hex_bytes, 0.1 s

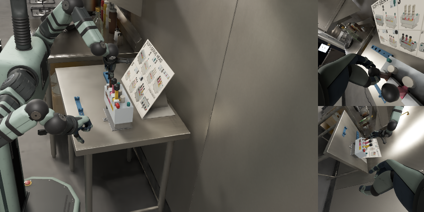R -187 836 1014, 33 93 19, 23 -27 93, 28, tips 13 11 104, 13 67 106, 5 37 62, -8 34 55. L -148 870 1535, 0 100 0, 19 0 -98, 23, tips 12 -22 104, 20 -57 105, 5 -58 105, -9 -34 54. Base. Camera 1954, 6 56 83, 99 -10 0

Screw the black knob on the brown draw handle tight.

800800800800800800A498008008008008008008008008008008008008008008008027FC882EAE802812807800800800800800800800800800800800800
